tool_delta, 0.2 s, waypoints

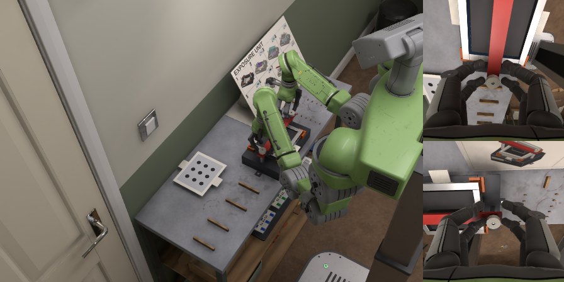R 198 1444 1364, 0 100 0, 56 0 83, 30, tips 18 -23 146, 18 23 147, -18 23 147, -18 -22 147. L 96 1444 1185, 1 100 0, 87 -1 -49, 30, tips 19 23 146, 18 -23 146, -18 -24 147, -18 23 147. Base. Camera 1562, -6 76 65, 100 7 0

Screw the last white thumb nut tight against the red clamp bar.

R500500500500500500492t500505500i500495500m500495500r500505500 L500500500500500500493t500496500i500505500m500505500r500495500 B500500500
